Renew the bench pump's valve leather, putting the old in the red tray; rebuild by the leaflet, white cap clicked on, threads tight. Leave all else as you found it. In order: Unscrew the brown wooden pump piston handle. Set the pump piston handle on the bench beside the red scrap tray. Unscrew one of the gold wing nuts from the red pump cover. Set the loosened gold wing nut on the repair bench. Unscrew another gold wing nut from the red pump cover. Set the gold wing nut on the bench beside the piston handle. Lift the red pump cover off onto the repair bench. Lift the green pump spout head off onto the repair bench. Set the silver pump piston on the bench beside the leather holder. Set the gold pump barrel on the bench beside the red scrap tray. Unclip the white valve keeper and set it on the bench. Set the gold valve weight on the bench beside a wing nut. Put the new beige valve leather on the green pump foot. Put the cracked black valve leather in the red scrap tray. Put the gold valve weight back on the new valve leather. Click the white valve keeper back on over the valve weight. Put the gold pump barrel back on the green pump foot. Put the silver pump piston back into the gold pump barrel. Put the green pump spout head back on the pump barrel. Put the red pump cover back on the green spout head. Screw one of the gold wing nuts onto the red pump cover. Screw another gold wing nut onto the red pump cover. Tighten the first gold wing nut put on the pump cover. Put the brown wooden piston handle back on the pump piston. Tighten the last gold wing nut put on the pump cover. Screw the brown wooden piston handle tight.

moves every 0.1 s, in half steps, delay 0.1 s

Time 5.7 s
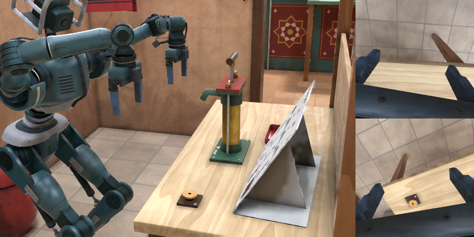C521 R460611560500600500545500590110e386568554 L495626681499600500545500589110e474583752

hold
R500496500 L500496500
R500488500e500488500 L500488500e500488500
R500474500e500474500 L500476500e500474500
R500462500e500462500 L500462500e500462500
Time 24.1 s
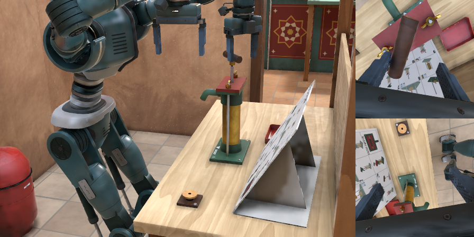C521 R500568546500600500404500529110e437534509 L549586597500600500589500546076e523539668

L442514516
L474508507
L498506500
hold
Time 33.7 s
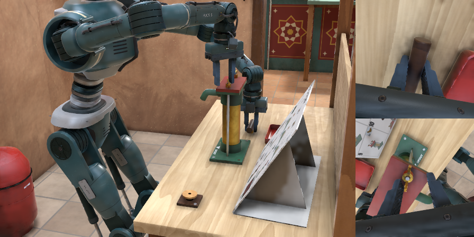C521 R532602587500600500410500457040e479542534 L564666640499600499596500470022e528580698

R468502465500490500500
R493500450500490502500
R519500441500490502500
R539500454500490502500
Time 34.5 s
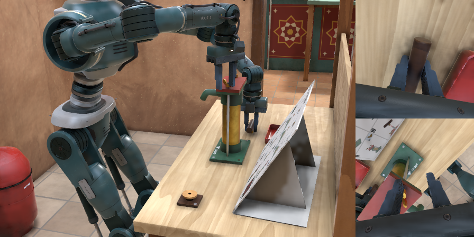C521 R535602578499600500418499443040e478544532 L564666640500600499596500470022e528580698

R486500552500490498500
R462500540500488498500
R460500519500488500500
R500504498
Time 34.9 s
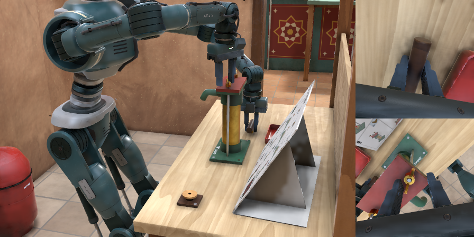C521 R531602586500600500423500436040e478542532 L564666640500600498595500470022e528580698

R540508491
R540510495
R518508499
hold
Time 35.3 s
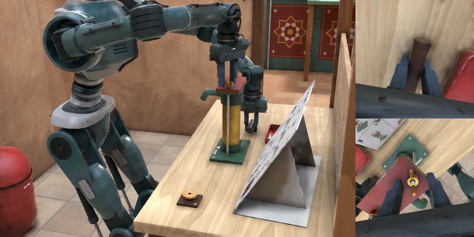C521 R536603585500600500424500435040e481544535 L564666640499600499596500470022e528580698

hold
hold
R500502498500500500467 L500504502500500500522
Re500492502
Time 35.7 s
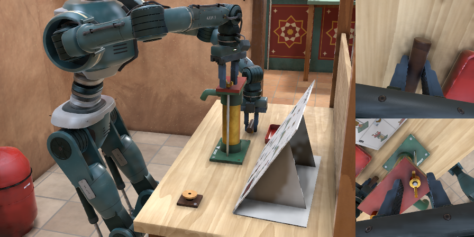C521 R536604585500600500424500435039e481545535 L564666640500600499595500470022e528580699

L500502502
R500498502
R500496502
R500494500
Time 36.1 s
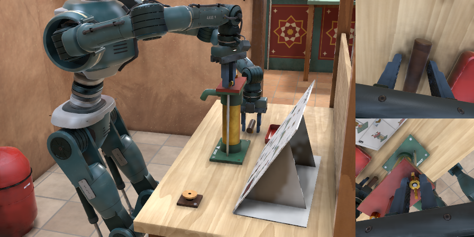C521 R536604585500600500424500435016e481544535 L564666641500600499595500470044e527580699

R500492500
R500490500
hold
hold
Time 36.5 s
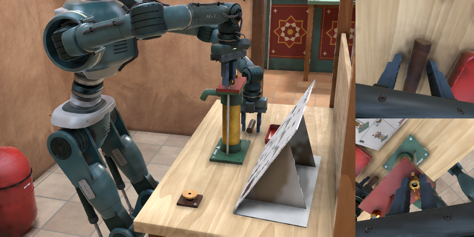C521 R536602585500600500424500435016e480543535 L564666641500600499595500470044e527580699

hold
R500484500 L500482500500500500496
R496468499 L500460498
R481464490500504498500 L500428498
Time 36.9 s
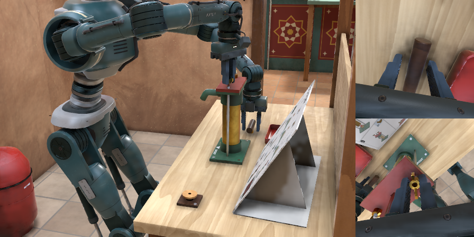C521 R536599585500600500424500435016e480542535 L564662640500600498596500470040e528578700

R459480480500510500500 L498404498
R430508462500520500500 L497376495e502432521
R405536452500528502500 L494362491502500500500
R392562445500536502500 L490356488
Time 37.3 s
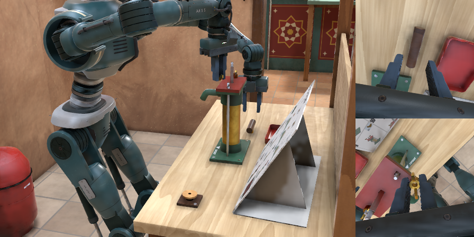C521 R526598580501600500418500443016e474540529 L563642640500600498596500470040e528569703

R394578445500542502500e424526431 L486358479
R409596454502548500500e433532443 L478362467e495434483
R424610461502550500500 L468368453e497434471
R442622471500548502500 L453388434e499442453
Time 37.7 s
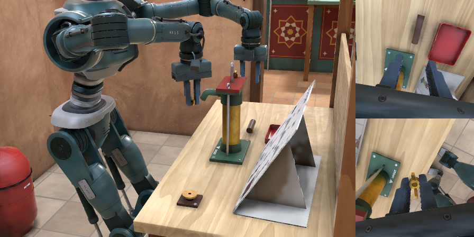C521 R504619568500600500403501476016e457548512 L559610633500600499595500470040e527552702

R455632477500546502500 L442408418e497450440
R470636484500544500500 L441438416
R478634488500542500500 L445462423
R487624492500534500500 L461490446
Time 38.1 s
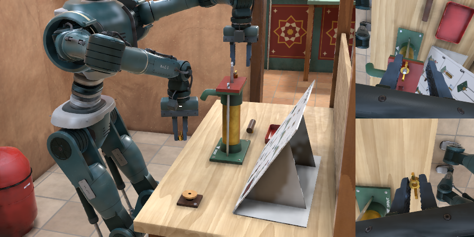C521 R497647565499600500400499508016e456561509 L547595617500600500595500470040e527544689

R494604497500524500500 L481510472500500500500
R498572500500514498500e516534511 L494514491
R500544500500508498500
R500520498
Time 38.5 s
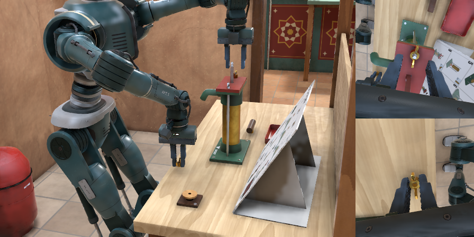C521 R496663564500600500402500520016e459569511 L544597613500600500595500470040e527544686

R500508500500502500500
hold
hold
R500508502 L500518502
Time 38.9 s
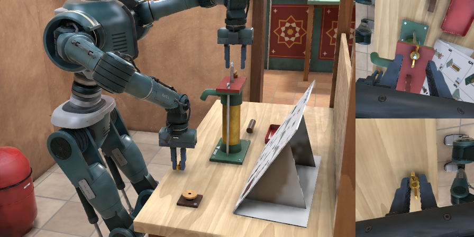C521 R496664564500600500402500521016e459570511 L544597613500600500595500470040e527544686

R500516502 L500534502
R500518502 L502534502
R500512500 L503522496
R500508500 L507510475500496500500
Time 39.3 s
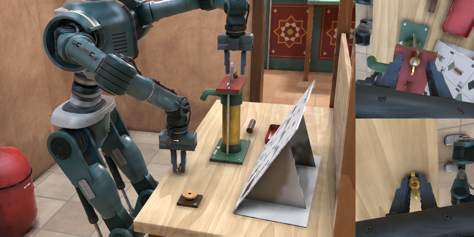C521 R496667564500600500402500521016e460571512 L545602613500600500595500470040e528547686

L515504454500492500500
L528502458500490500500
L542500481500490500500
L547500511500488500500
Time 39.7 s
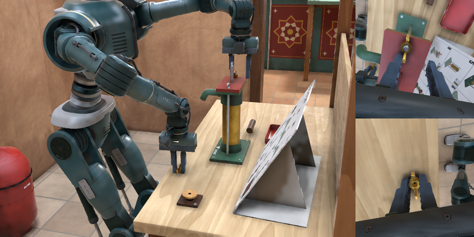C521 R496668564500600500402500521016e460572512 L548603606499600500597501475040e528548679

L542498534500488498500e500492522
L525500553500490498500
L505498562498490498500
L478500551500490500500
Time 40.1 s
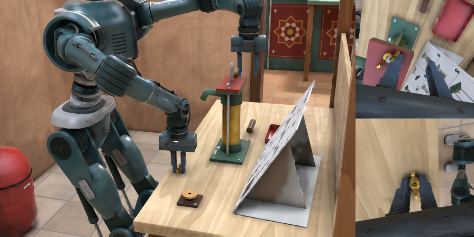C521 R496668564500600500402500521016e460572512 L555603615500600500599500484040e528548685

L458498527500490500500
L454498493502490500500
L461498470502490502500
L477500449500490502500
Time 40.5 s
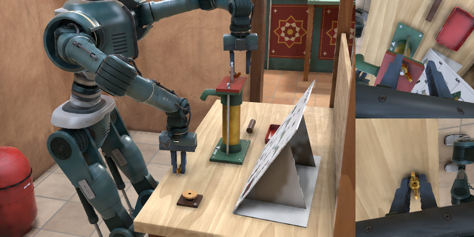C521 R496668565500600500402500521016e460572512 L548603617501600500600499491039e528547690

L497500440498490502500
L521500453498490500500e497498449
L542500481500488500500
R500502500 L546500513500488500500
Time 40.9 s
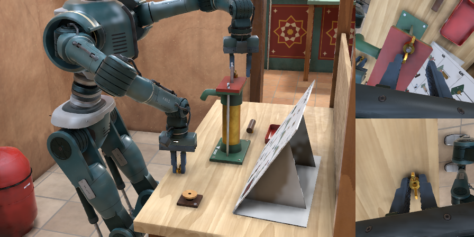C521 R496668564500600500402500521016e460572512 L550603607500600500600500500040e527547679

L538500536500490500500
L520500555500490498500
L498500565500490498500
L476500552500490500500
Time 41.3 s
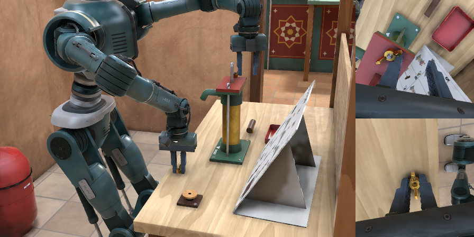C521 R496668564500600500402500521016e460572512 L555603614500600500600500506040e528548683

L458500527500490500500e497490536
L455498491502490500500e496484501
L463498471502490502500
L481498450500490502500
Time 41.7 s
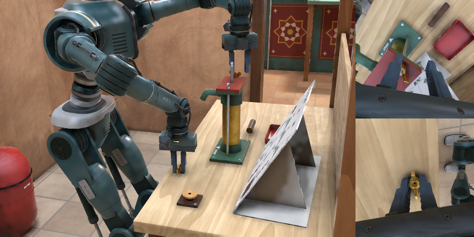C521 R496668564500600500402500521016e460572512 L548603618501600500599499514039e528546691

L505500442500490500500
L525500452500490500500
L543500480498488500500
L544500512498488500500
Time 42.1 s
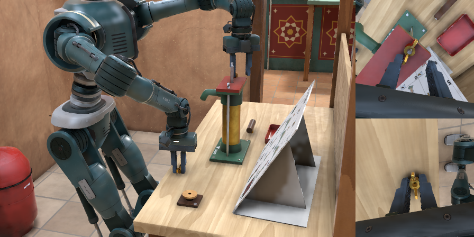C521 R496668565500600500402500521016e460572512 L550602609500600501598500522040e527546681

L536500533498490500500
L514500554500490500500
L490500563500488498500e500490567
L468500549500488498500e495482558
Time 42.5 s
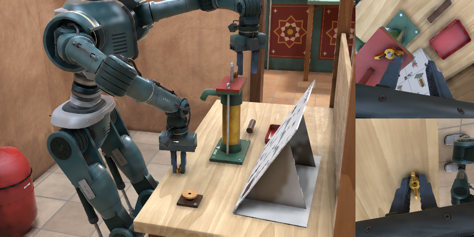C521 R496668564500600500402500521016e460572512 L554602618500600500595500531040e528547688

L455500524500490500500e496486534
L455498491502492502500
L463498471502490502500
L485498452500490502500
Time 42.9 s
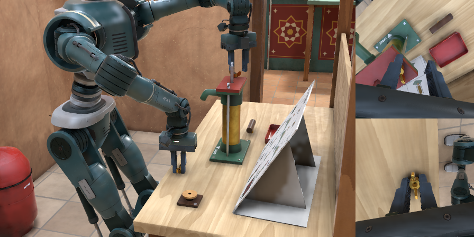C521 R496668565500600500402500521016e460572512 L547602619500600500593500537039e527545692

L509500443500490500500
L533500453500490500500
L544500480500490500500
L542500512498490500500
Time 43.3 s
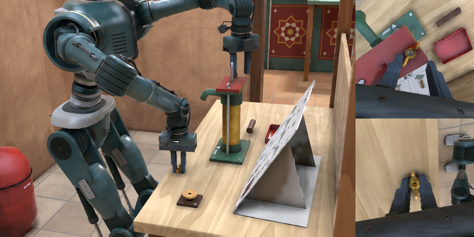C521 R496668565500600500402500521016e460572512 L550602610500600501590500544040e527545682

L533500533498488500500
L511500551500488500500
L485500560500490500500e498488563
L463500546500490500500
